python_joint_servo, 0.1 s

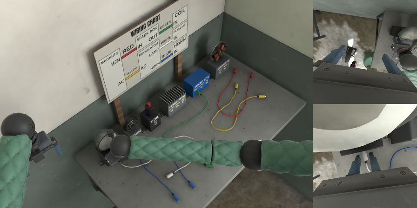R joints 38 0 -54 72 15 -81 45, 844 168 54, 36 3 -93, 10 -100 1, 26. L joints 63 55 -60 94 75 -98 34, 822 422 352, 0 0 -100, 0 -100 0, 110. Torso joints 915. Base. Camera 165 376 1288, 52 -33 -79, -60 -80 -6
right.servo_j([0.670, 0.005, -0.935, 1.258, 0.258, -1.406, 0.787])
right.gripper.move(0.026)
left.servo_j([1.096, 0.956, -1.042, 1.646, 1.305, -1.712, 0.599])
left.gripper.move(0.110)
torso.move(0.915)
base.move(0.000, 0.000, 0.000)

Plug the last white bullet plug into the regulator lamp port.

right.servo_j([0.652, 0.053, -0.939, 1.375, 0.300, -1.455, 0.721])
left.servo_j([1.096, 0.956, -1.042, 1.648, 1.305, -1.713, 0.601])
